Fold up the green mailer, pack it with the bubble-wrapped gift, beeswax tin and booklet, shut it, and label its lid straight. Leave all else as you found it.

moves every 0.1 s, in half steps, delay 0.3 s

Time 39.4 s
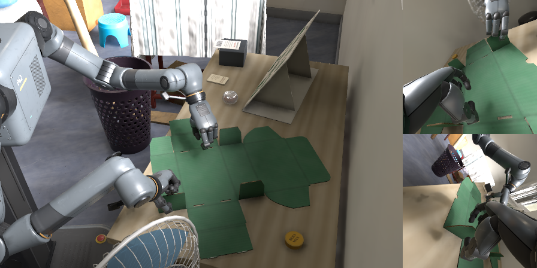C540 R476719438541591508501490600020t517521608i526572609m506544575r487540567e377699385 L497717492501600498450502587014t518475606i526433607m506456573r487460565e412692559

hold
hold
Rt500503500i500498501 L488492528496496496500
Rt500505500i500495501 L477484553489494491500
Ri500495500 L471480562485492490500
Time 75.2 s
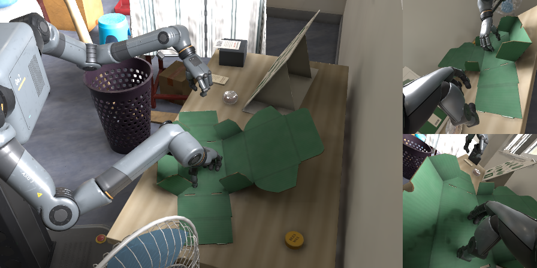C540 R497728471501600501546499589070t517503623i527590625m506589624r484591621e410700412 L494710554512599493437513577021t517479608i526428609m506456575r487460567e392689586

hold
hold
hold
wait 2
L506502500
hold
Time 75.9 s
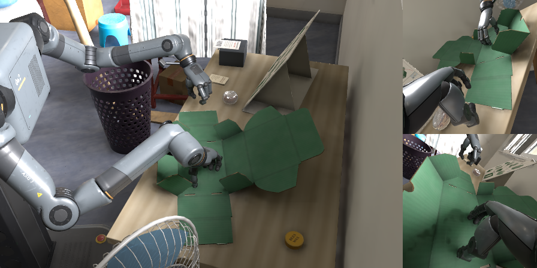C540 R497728471501600501546499589070t517503623i527590625m506588624r483591621e410700412 L494720555507599492435511575021t517479608i526428609m506456575r487460567e390691585

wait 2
L504528496
L503552494500500503500
L503556494
L504546496
L503538494
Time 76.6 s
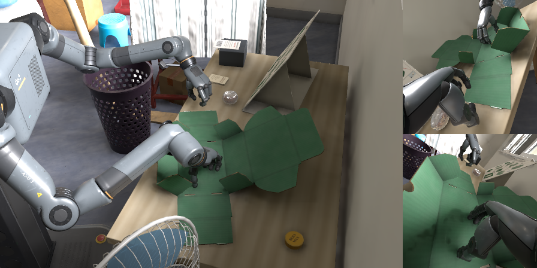C540 R497728471501600501546499589070t516503623i527590625m506589624r484591621e410699412 L493724555507599492435511575021t517479608i526428609m506456575r487460567e390691584

L503532494
L504520496
hold
hold
L506512486
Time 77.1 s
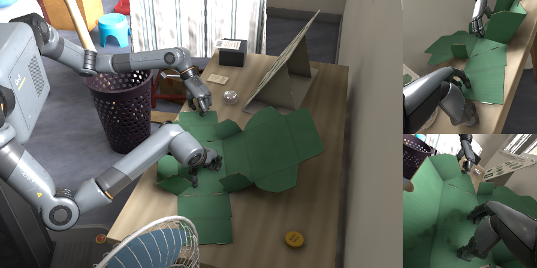C540 R497728471501600501546499589070t516503623i527590625m506589624r483591621e410699412 L493733554507599492435511575021t517479607i526428609m506456575r487460567e389694582

L506512475499500499500
L505502479492500494500t500501501
L503492489483500488500
L504484490480500483500t502500501
L504474487482500484500t503499500
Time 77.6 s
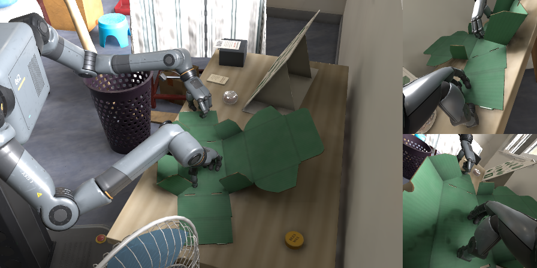C540 R497728471501600501546499589070t516503623i527590625m506589624r483591621e410700412 L493732551508599492435511575021t516480607i526428609m506456575r487460567e389694581

L506464483485500487500t504498499
L505458476489502491500t504496498
L505454459494514497500t505495498
L504454443499526501500t506494498
R500530494 L504468429501534504500
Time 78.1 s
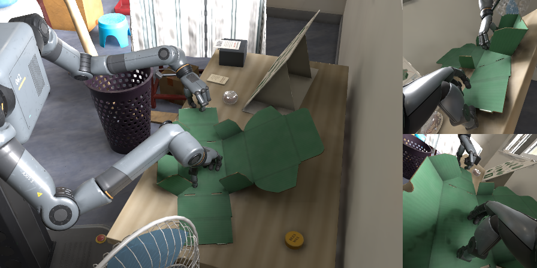C540 R497728471501600501546499589070t516502623i527589625m506588624r483591621e410700412 L494725550520595477438530572025t514483609i526428609m506456575r487460567e384696581

L504486427501534504500t507494499
R500530494 L504504446500522506500t506495499
hold
Lt503501502
R501530496 L501518499t502505504
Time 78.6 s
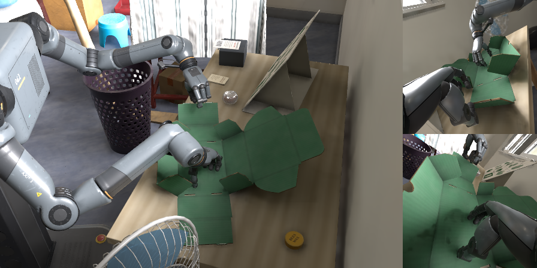C540 R497728471501600501546499589070t516503623i527590625m506589624r483591621e410699412 L493713537514596474457529585018t518477605i526428609m506456575r487460567e393692582

Lt501507505
L501516499499502501500t498502505i499505500
R501530496 L500518500500504503500
L501520501500506503500t498501505
R500530494 L504520501499506504500t498502504i499505500
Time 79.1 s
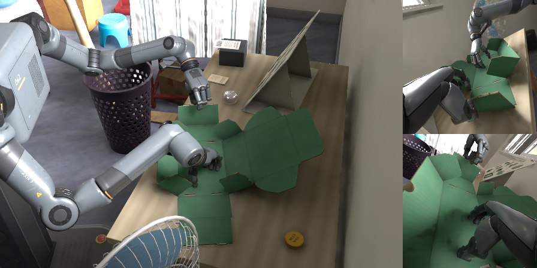C540 R497728471501600501546499589070t516503623i528590625m506589624r483591621e410699412 L493713536513596474458529586014t520472603i526428609m506456575r487460567e395692581

L506520503499506504500t499502504i500505500
L506520503499506504500i500505500
L506520500499506504500t498502505i499505500
L507520502500506503500t498502505i499505500
L506520503500508503500t498502505i500505500
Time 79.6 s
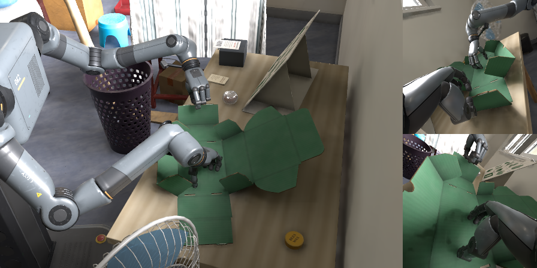C540 R497728471501600501546499589070t516503623i527590625m506589624r483591621e410700412 L493714537509596472462529588004t519467603i525436609m506456575r487460567e396691581

L506520503499508504500t498502505i500505500
L506520503500506506500t498502505i500505500
L507520502500506506500i500505500
L507520502500506503500t498502506i500505500
L506520503500506503500i500500499
